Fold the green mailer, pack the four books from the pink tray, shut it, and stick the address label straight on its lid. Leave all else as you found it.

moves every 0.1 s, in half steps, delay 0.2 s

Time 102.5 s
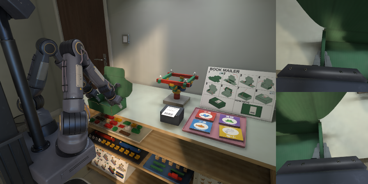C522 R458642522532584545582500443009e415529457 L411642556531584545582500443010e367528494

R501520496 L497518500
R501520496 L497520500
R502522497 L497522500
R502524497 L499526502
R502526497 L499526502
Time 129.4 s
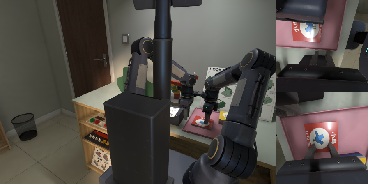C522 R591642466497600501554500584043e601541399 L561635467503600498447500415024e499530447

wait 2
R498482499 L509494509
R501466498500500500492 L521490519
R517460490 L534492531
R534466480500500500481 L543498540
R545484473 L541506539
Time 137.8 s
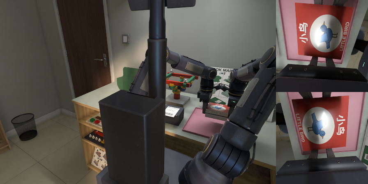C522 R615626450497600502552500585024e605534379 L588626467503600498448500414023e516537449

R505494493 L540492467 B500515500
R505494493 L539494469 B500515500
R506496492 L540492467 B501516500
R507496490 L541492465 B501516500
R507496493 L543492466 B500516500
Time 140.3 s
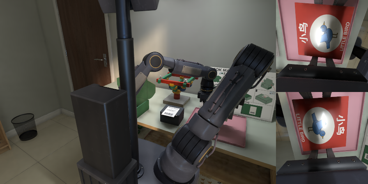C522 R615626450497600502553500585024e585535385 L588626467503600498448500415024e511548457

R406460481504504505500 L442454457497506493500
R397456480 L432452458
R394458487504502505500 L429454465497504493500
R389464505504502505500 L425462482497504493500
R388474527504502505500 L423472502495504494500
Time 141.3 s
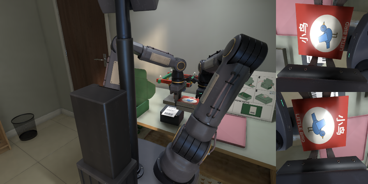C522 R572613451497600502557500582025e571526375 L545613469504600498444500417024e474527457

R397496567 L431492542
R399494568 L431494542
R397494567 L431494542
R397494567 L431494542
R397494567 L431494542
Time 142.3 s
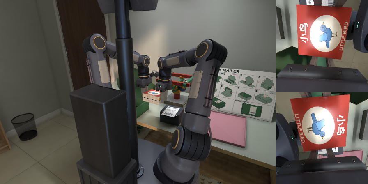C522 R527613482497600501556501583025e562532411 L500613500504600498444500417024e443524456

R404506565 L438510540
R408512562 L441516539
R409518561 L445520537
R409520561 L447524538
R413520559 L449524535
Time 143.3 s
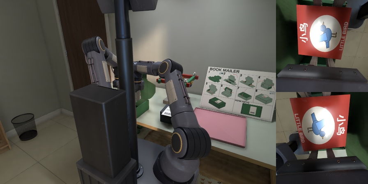C522 R487624511497600501556501583025e531555442 L461623529504600498444501417024e440527462

hold
hold
hold
R494500515 L531506495e517504514
R504512522505502506500 L540518501496504495500
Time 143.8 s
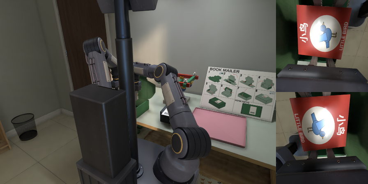C522 R484626513497600502556500583025e526560445 L457625531504600498444501417024e440528465

R501530520 L537536499
R491546513 L527552492
R484552509 L522558486
R485552507 L521556483
R484540506 L521546483
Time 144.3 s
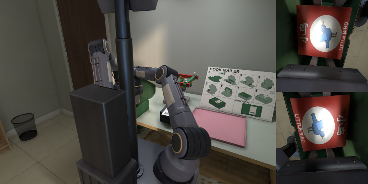C522 R487637516497600502556501583025e527565447 L460636534504600499444501417024e445532472

R484528506 L520534485
R483518507 L519526484
R485514504 L519520484
R492508501 L512512489
R499502494 L506504495
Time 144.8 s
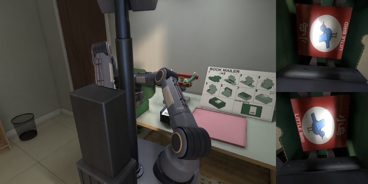C522 R487646516497600502556500583024e528567449 L460645534504600499444501417024e447535477

R506496492 L497498500
R512490489 L491492503
R511480491 L491482503
R507474493 L496474502
R503480495 L497480500
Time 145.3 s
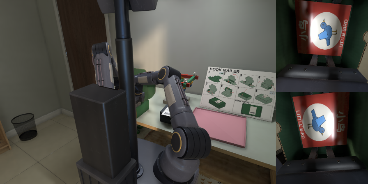C522 R489645514495600504557500582024e531565448 L459645535506600497443500418024e446535478

hold
hold
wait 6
R502494497 L501494498
R502480497e503486502 L501480498e505484503
R500464497e503470502 L501464498e505466503
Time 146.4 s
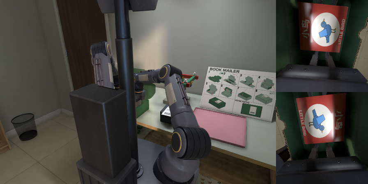C522 R489642514494600504557500582024e532563447 L459642535506600496443500418024e445535477

R500452497e499460502 L502452497e502458501
R500450497e498458499 L501448496e500458497
R500452497e500460500 L500450497e500460500
R501456498e499462502 L500456497e500462503
R501468498e500466503 L501468498e501466508
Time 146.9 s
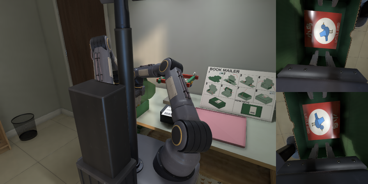C522 R489631514494600504557500582024e532552446 L459631535506600496443500418024e445523476

R501482496e499476504 L501482498e503476509
R501496496
hold
hold
hold
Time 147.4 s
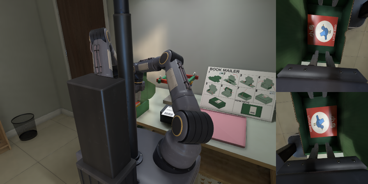C522 R489626514494600504557500582024e532546447 L459626535506600496443500418024e446518477

R500478493 L499482494
R504460483502500501500 L500470490500500500504
R528460466505500506500 L514468476
R558472452508500510497 L535472464498500499508
R575478445510500514500 L554480457498500496500
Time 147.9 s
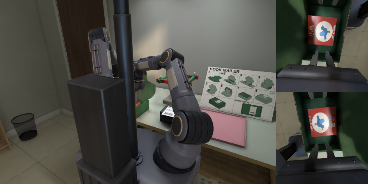C522 R489622512494600504557500582024e533543445 L459623535506600496443500418024e445517475

R575482445509500516500 L561490455498500496505
R578484444509500516496 L562494453
R579484443510500514500 L564496450498500499505
R577484442510500514500 L564494450498500496500
R577484442510498514497 L565494453498500496504
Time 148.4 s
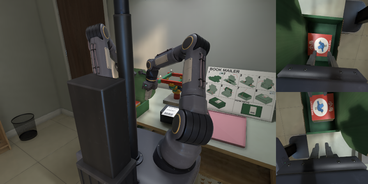C522 R508616499481597513557500582020e557527430 L472619524508600495443501418037e445513468

R578484444510498514500 L564494454498500496500
R578486444507500515500 L564494450498500496505
R579484443509500516500 L564494450
R579484443510500514500 L566494451497500498504
R578484444510500514500 L565494453
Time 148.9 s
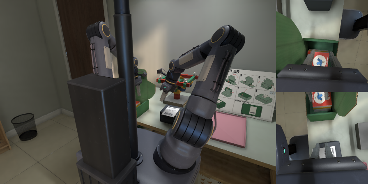C522 R532612482467592523557500582017e581521402 L492618509511599493443501418050e448511464

R575484445509500516497 L562496453498500496504
R575484445507500515500 L557496457
R567486449508498513500 L547496464498500496500
R551490462508498510500 L534496472
R534494475504500505500 L524496480
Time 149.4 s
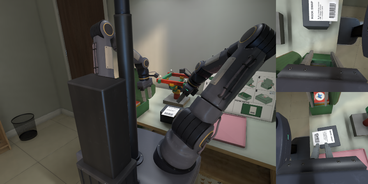C522 R553607467455584531557500582014e590521379 L509617497513599491443500418058e453510464

R516496487502500501500 L511498491
hold
L498500499
hold
hold
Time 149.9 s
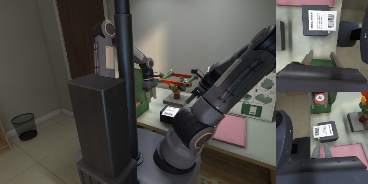C522 R560606463452581533556500583014e590521374 L514616494514599491443500418058e455510464

hold
hold
L497498500
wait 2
R498500499
hold
B499503500
R498498499 B497512500
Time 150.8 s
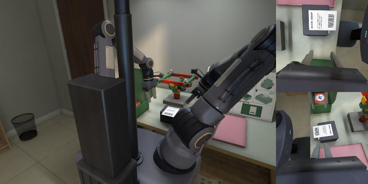C522 R559606463452581533556500583014e590521374 L513616494514599491443500418058e454510464

B493524499
R493498503500500500500 B490536499
B487546499
B485552499
B483557499
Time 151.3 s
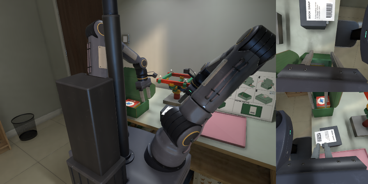C522 R547606467451581533556500583014e581521378 L501616498514599491443500418058e445510467

B483559499
B484558498
B485554498
B486548499
B489537500
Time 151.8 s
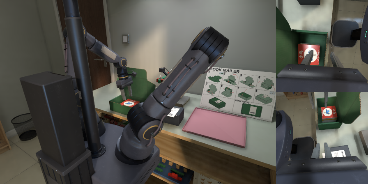C522 R517606477452581534557500582014e550521387 L471616508514599490443500418058e415510477

B492528499
R502498497 B496514499
hold
hold
hold
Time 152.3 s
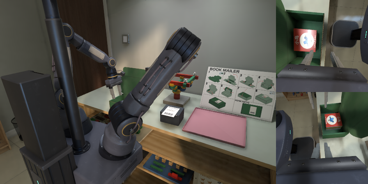C522 R501606481452581534557500582014e532521393 L456616513514598490442500418058e397510483

hold
R510494517 L506500509
R528488537 L520502521
R542484556 L530506533
R550480571 L535506541
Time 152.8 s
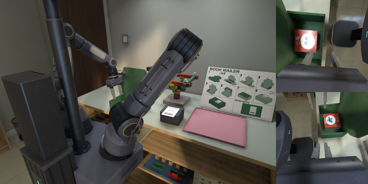C522 R504606484452581534557500582014e533522394 L457616514514599490442500418058e398511484

R555484582 L537506545
R557490583 L535510544
R558494584 L531522536
R555496582 L523532526500498500500
R540498579 L512538514
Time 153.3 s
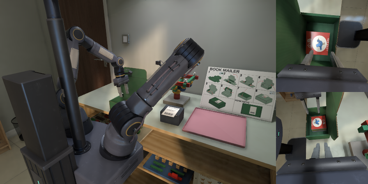C522 R519602505451581533557500582014e540531408 L467619526514599490442500418058e407516492

R523500575 L502542504501500498500
R497500554501500498500 L498536499
R476498527 L498524499
R479496510 L498512499
hold
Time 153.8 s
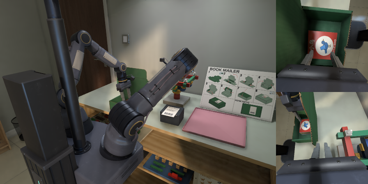C522 R525602524452581533557500582014e541542428 L470630529514598490443500418058e414521498

hold
hold
hold
R498498496 L496508495
R495498494500500500507 L495518494
R492498494 L496522495
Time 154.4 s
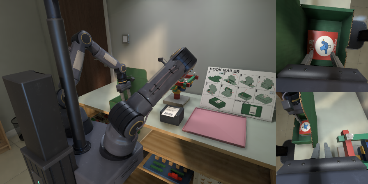C522 R524602524452581534557500582014e541541428 L470631529514598490443500418058e414522499

R491500499500500500519 L498518496
R491502499 L500510497
R492504497502500501529
R489504492504500505500
R478506487506500509506
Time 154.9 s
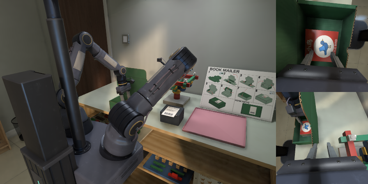C522 R522602524452581534557500582040e540541428 L469635528514599490443500418059e415523500

R469508485508500513500
R460508487510500514500
R456508494511500515500
R451508500510500517500
R453508508510500517500
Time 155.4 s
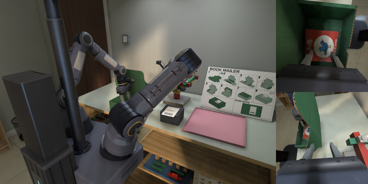C522 R515605521444573539557500582053e544541423 L469635528514599490443500418059e415523500

R455508515511500515500
R459510520510500514500
R465508522510500514494
R476502520
R489500516503502502477
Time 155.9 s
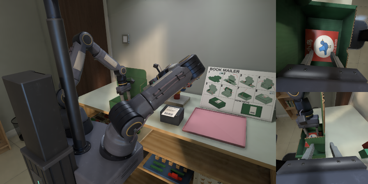C522 R504607524434560545556501583053e548548423 L469635528514599490443500418059e415523500

R494498513
R499500509500500500480
R500500507
R499500504500500500491
R498500503500502500493
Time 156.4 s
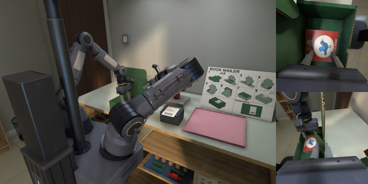C522 R502607528432557546557500582014e548551426 L470635528514599490443500418059e415523500

R493498503
R493498503501500498500
L497504498
L492486497
L486462495
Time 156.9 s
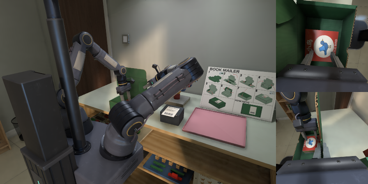C522 R502607528433557546557500582006e548551426 L470635528514599490443500418058e415523500

L485430494
L483410493500500500503
L486400495501500498500
L493398495504500498500
L505396496505500496500
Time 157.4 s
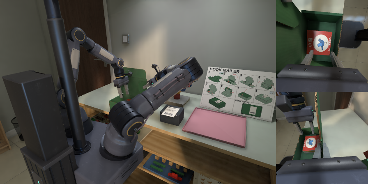C522 R502607529433557546557500582006e548551426 L466616527515598491443501418058e405515492

L512398496506500495504
L515400496508500496500
L517400497508500496500
R498500499 L522398500506500495500e496490478
R498502499 L528404505506500495500
